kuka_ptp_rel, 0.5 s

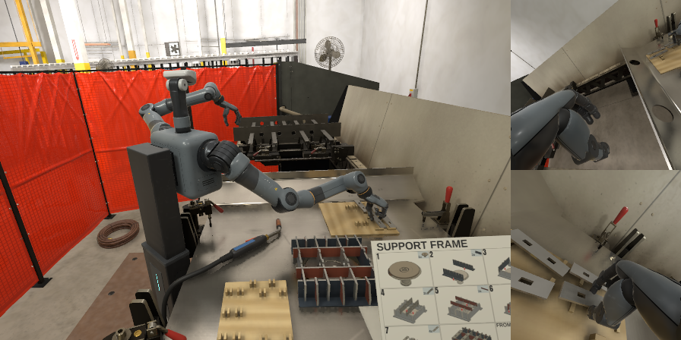R joints 29 34 3 58 2 -66 51, 638 -579 43, 2 -1 -100, 56 -83 1, 8, tips 14 29 123, 25 64 125, 6 44 68, -13 40 60. L joints 74 101 -45 126 103 -69 28, 516 240 424, 0 -1 -100, -92 39 0, 45, tips 17 -16 123, 26 -78 125, 6 -77 125, -15 -78 121. Torso joints 806. Base. Camera -541 -1021 714, 65 68 -34, 70 -71 -5

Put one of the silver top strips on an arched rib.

R: PTP_REL {A1 -1.12, A2 2.45, A3 3.63, A4 11.20, A5 1.87, A6 -10.76, A7 -3.27}
R: GRIP(0.0)
R: SET_thumb({thumb_x 1.1, thumb_y 1.1, thumb_z -0.4})
R: SET_middle({middle_x 0.0, middle_y 0.0, middle_z -3.4})
R: SET_ring({ring_x -0.1, ring_y 1.3, ring_z -2.5})
L: PTP_REL {A1 0.01, A2 -0.17, A3 -0.04, A4 0.02, A5 -0.17, A6 -0.05, A7 0.14}
